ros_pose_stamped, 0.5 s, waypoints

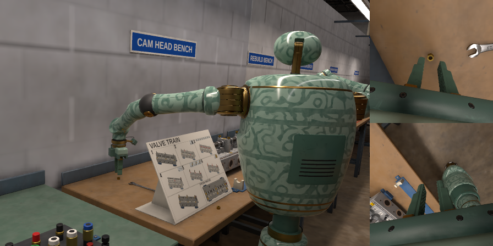R 433 -356 317, 0 0 -100, -90 -43 0, 22. L 433 635 41, 0 -1 -100, -93 -36 0, 26. Base. Camera -1094 595 534, 97 -17 -16, -16 -99 6
right_pose: {position: {x: 0.4331, y: -0.3556, z: 0.3171}, orientation: {x: 0.846, y: -0.533, z: -0.002, w: 0.001}}
right_gripper: {position: 0.0223}
left_pose: {position: {x: 0.4331, y: 0.6346, z: 0.0408}, orientation: {x: 0.826, y: -0.564, z: 0.001, w: 0.004}}
left_gripper: {position: 0.0263}
base: {forward: 0.0000, left: 0.0000, turn_left: 0.000}

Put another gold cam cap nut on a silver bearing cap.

right_pose: {position: {x: 0.4332, y: -0.3558, z: 0.3169}, orientation: {x: 0.846, y: -0.533, z: -0.002, w: 0.001}}
left_pose: {position: {x: 0.4364, y: 0.6329, z: 0.0144}, orientation: {x: 0.825, y: -0.565, z: 0.001, w: 0.003}}
base: {forward: 0.0000, left: 0.0002, turn_left: 0.000}
